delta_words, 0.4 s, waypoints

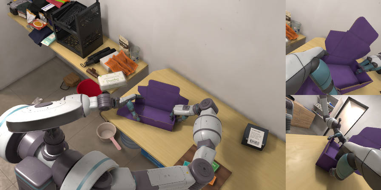R 236 1549 1085, -23 96 14, -91 -26 32, 0, tips 22 43 153, 25 69 153, 9 57 76. L 49 1541 1146, 79 51 -35, -38 -6 -92, 119, tips 21 19 147, 29 -140 147, 5 -137 150. Base. Camera 2486, 2 77 63, 100 -3 0

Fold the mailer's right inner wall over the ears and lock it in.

R left 1 down 24 near 1 tipnear 1t500508498i501495499m500498502 L right 3 down 1 away 1 tipaway 0 close 1t500499500i501502502m500501501
